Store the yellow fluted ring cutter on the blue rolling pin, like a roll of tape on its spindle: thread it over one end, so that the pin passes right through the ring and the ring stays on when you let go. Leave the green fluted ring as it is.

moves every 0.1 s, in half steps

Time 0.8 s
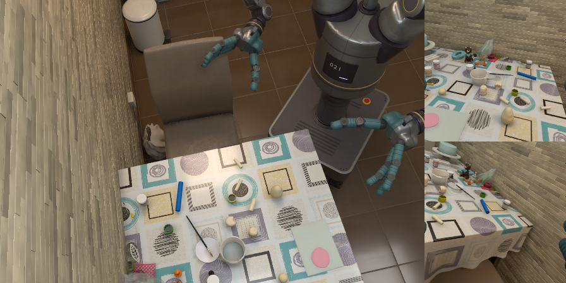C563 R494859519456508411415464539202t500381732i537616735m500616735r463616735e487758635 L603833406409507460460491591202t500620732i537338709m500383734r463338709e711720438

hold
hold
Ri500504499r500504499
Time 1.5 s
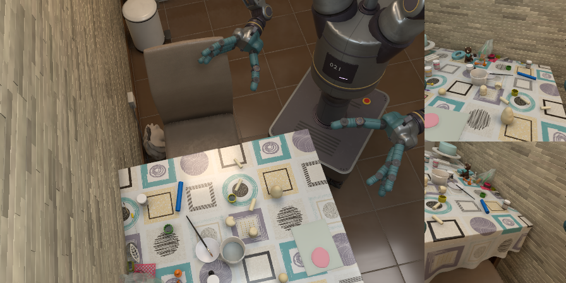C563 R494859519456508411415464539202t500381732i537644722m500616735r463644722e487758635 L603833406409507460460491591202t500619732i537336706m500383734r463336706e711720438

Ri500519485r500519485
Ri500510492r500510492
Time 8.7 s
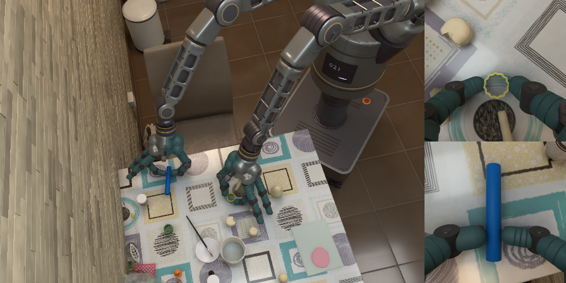C563 R419917424491588453400490502018t500473708i537665706m500520710r463665706e491771527 L491910395470586459423504564034t500534733i537336706m500472735r463336706e572752483

Rt500499500m500500501 Lt500491496i500510508m500515494r500510508
Rt500500499i500497502m500497498r500497502 Lt500490497i500510508r500510508
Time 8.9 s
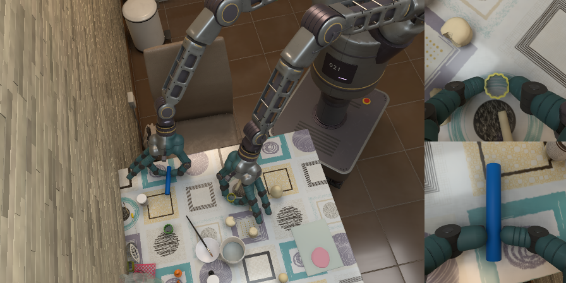C563 R419917424491588453400490502016t500474708i537665706m500519711r463665706e491771527 L491910395470586459423504564032t500534732i537341711m500474734r463341711e572753483

Rt500503497i500492507m500492495r500492507 Li500510508r500510508
Rt500509496i500490508m500486492r500490508 Li500510507r500510507
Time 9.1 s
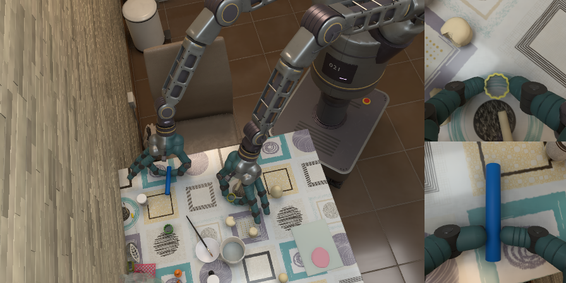C563 R419917424491588453400490502016t500474707i537661709m500518710r463661709e491771527 L491910395470586459423504564032t500534732i537347716m500474734r463347716e572753483

Rt500507497i500490508m500489495r500490508 Li500511507r500511507
Rt500508497i500490508m500489495r500490508 Li500511507r500511507
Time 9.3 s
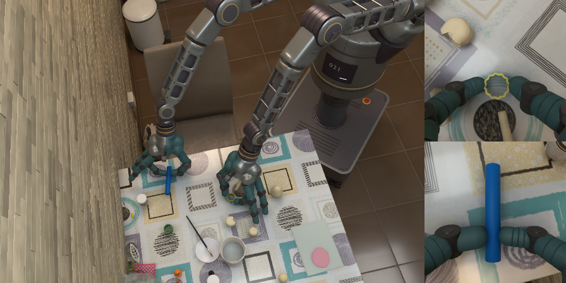C563 R419917424490588453401490502014t500475707i537655714m500517709r463656713e491771527 L491910395470586459423504564032t500534732i537354721m500474734r463354721e572753483

R503496500t500509496i500490507m500486493r500490507 Li500511507r500511507
Rt500511495i500489507m500483491r500490507 Li500511506r500511506
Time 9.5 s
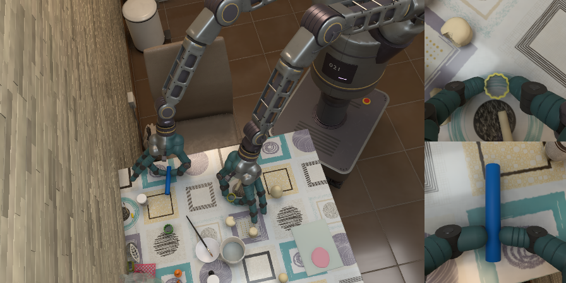C563 R419917424490588453401489502013t500475707i537649719m500517710r463653716e491771527 L491910395470586459423504564032t500534732i537361725m500474734r463361725e572753483

Rt500512494i500489507m500481489r500489507 Li500511506r500511506
Rt500514493i500489506m500478487r500489507 Li500509505r500509505
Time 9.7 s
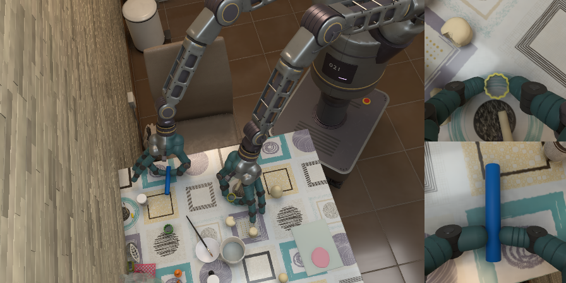C563 R418917424489588453401489502013t500476707i537642723m500517710r463650717e491771527 L491910395470586459423504564032t500534732i537368728m500474734r463367728e572753483

R507488499t500516491i500489506m500474484r500489507 L504490499i500508504r500509504
R507472499i500489506r500489507 L504474499
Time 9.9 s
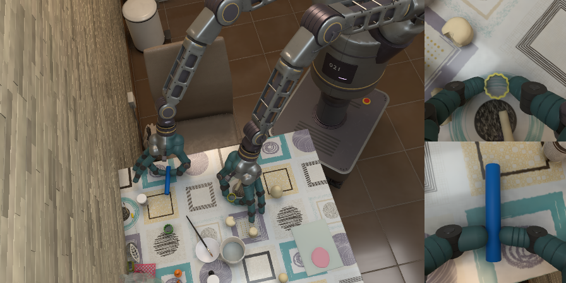C563 R418916424489588453401488502013t500476707i537635727m500517710r463647719e491770527 L491910394471587459423504564032t500534732i537373731m500474734r463370730e572753483

R509446498t500517491i500490505m500473484r500489507 L502446499
R508420501t500516492i500492504m500475486r500489506 L500422500t500492497i500502500m500511496
